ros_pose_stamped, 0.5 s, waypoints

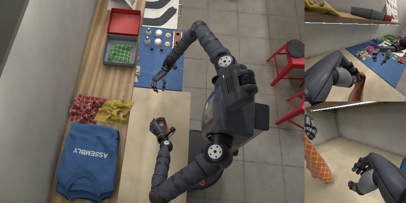R 397 -263 198, -23 64 -73, 87 48 14, 27, tips 15 26 124, 21 68 125, 4 68 125, -12 69 122, -28 70 109. L 355 -24 283, -16 -74 -66, -94 32 -14, 0, tips 13 -37 126, 19 -50 125, 5 -48 125, -13 -47 122, -27 -49 109. Base. Camera 326 503 1784, 6 -39 -92, -98 -19 1
right_pose: {position: {x: 0.3968, y: -0.2632, z: 0.1976}, orientation: {x: -0.451, y: -0.815, z: -0.239, w: 0.275}}
right_gripper: {position: 0.0271}
right_thumb: {thumb_x: 0.0148, thumb_y: 0.0256, thumb_z: 0.1243}
right_index: {index_x: 0.0209, index_y: 0.0677, index_z: 0.1252}
right_middle: {middle_x: 0.0039, middle_y: 0.0677, middle_z: 0.1253}
right_ring: {ring_x: -0.0121, ring_y: 0.0688, ring_z: 0.1218}
right_little: {little_x: -0.0278, little_y: 0.0701, little_z: 0.1095}
left_pose: {position: {x: 0.3554, y: -0.0235, z: 0.2834}, orientation: {x: 0.505, y: -0.757, z: 0.290, w: 0.297}}
left_gripper: {position: 0.0000}
left_thumb: {thumb_x: 0.0134, thumb_y: -0.0372, thumb_z: 0.1255}
left_index: {index_x: 0.0190, index_y: -0.0495, index_z: 0.1252}
left_middle: {middle_x: 0.0046, middle_y: -0.0476, middle_z: 0.1250}
left_ring: {ring_x: -0.0127, ring_y: -0.0467, ring_z: 0.1218}
left_little: {little_x: -0.0272, little_y: -0.0493, little_z: 0.1092}
base: {forward: 0.0000, left: 0.0000, turn_left: 0.000}

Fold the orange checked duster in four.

right_pose: {position: {x: 0.3969, y: -0.2634, z: 0.1973}, orientation: {x: -0.451, y: -0.815, z: -0.239, w: 0.274}}
right_gripper: {position: 0.0277}
right_thumb: {thumb_x: 0.0149, thumb_y: 0.0253, thumb_z: 0.1238}
right_index: {index_x: 0.0209, index_y: 0.0684, index_z: 0.1253}
right_middle: {middle_x: 0.0039, middle_y: 0.0681, middle_z: 0.1252}
right_ring: {ring_x: -0.0120, ring_y: 0.0689, ring_z: 0.1218}
right_little: {little_x: -0.0277, little_y: 0.0702, little_z: 0.1095}
left_pose: {position: {x: 0.3826, y: -0.0382, z: 0.3461}, orientation: {x: 0.507, y: -0.757, z: 0.288, w: 0.293}}
left_thumb: {thumb_x: 0.0177, thumb_y: -0.0642, thumb_z: 0.1149}
left_index: {index_x: 0.0195, index_y: -0.0350, index_z: 0.1192}
left_middle: {middle_x: 0.0049, middle_y: -0.0426, middle_z: 0.1225}
left_ring: {ring_x: -0.0127, ring_y: -0.0474, ring_z: 0.1218}
left_little: {little_x: -0.0271, little_y: -0.0495, little_z: 0.1092}
base: {forward: 0.0000, left: 0.0000, turn_left: -0.001}
